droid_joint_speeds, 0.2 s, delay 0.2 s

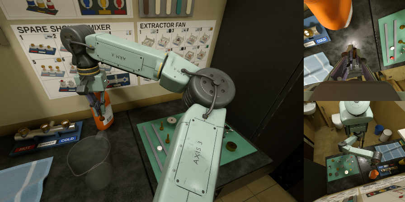R joints 46 116 -71 98 -61 104 -106, 670 77 179, -1 -1 -100, -23 -97 1, 6. Torso joints 601. Base. Head -13 34. Camera 242 -21 489, 80 -19 -57, -23 -97 0

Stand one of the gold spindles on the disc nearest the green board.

[-0.73, -0.04, -0.27, -0.53, -0.18, 0.00, -0.26, 1.00, 0.000, 0.000, 0.000, 0.00, 0.00, 0.00]
